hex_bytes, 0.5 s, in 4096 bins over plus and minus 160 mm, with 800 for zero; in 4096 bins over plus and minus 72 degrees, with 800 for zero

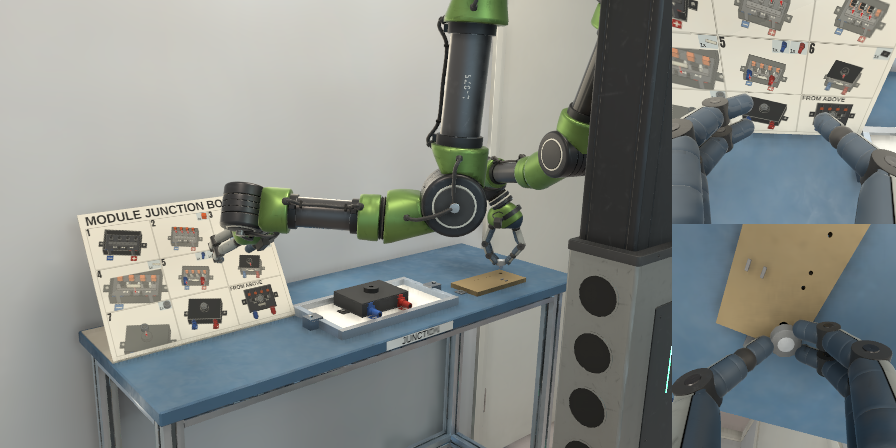R 444 520 1738, -1 100 1, -92 -2 38, 16, tips 0 -17 144, 12 16 146, -12 16 146. L -199 373 1298, -47 57 67, 82 0 57, 50, tips 0 34 146, 12 -33 146, -12 -32 147. Base. Camera 1434, 0 24 97, 100 0 0

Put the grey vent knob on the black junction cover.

A069826EF83C7E2582FD28008008008008008008008008008028038048008008009AA800800800800800800800800800800800800
